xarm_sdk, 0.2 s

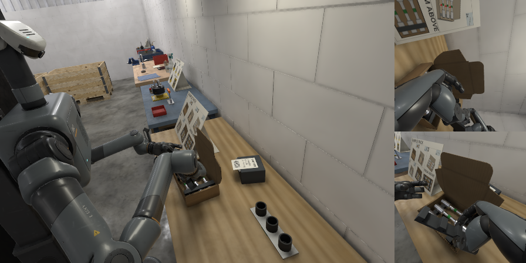R 444 -77 962, -33 41 -85, 93 29 -22, 9, tips 16 28 123, 25 62 124, 6 45 64, -13 42 57. L 449 91 1015, 17 -92 34, -89 1 46, 23, tips 16 -19 124, 26 -73 125, 6 -44 74, -13 -40 66. Base. Camera 273 -745 1548, 30 83 -48, 91 -40 -13
right.set_servo_cartesian([443.5, -76.9, 962.0, -165.4, -28.5, 100.4])
right.set_gripper_position(80)
right.move_thumb(15.7, 28.2, 122.9)
right.move_index(24.9, 62.3, 124.4)
right.move_middle(5.6, 45.2, 63.5)
right.move_ring(-13.5, 42.2, 56.6)
left.set_servo_cartesian([449.4, 90.9, 1014.6, 53.2, -55.2, 41.8])
left.set_gripper_position(202)
left.move_thumb(16.4, -19.2, 123.7)
left.move_index(25.9, -73.3, 125.4)
left.move_middle(5.6, -43.7, 74.4)
left.move_ring(-13.1, -40.1, 66.3)
base.move(0.0, 0.0, 0.0)

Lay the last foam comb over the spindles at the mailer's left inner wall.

right.set_servo_cartesian([448.7, -39.5, 980.2, -157.3, -33.9, 88.2])
right.set_gripper_position(0)
right.move_thumb(18.5, 39.1, 119.7)
right.move_index(24.0, 50.5, 120.3)
right.move_middle(5.6, 45.3, 63.5)
right.move_ring(-13.3, 41.5, 57.1)
left.set_servo_cartesian([449.3, 91.1, 1014.5, 53.2, -55.2, 41.8])
left.set_gripper_position(200)
left.move_thumb(16.3, -19.3, 123.7)
left.move_index(26.1, -73.3, 125.3)
left.move_middle(5.6, -43.6, 74.5)
left.move_ring(-13.3, -40.0, 66.1)
base.move(0.1, 0.0, 0.0)
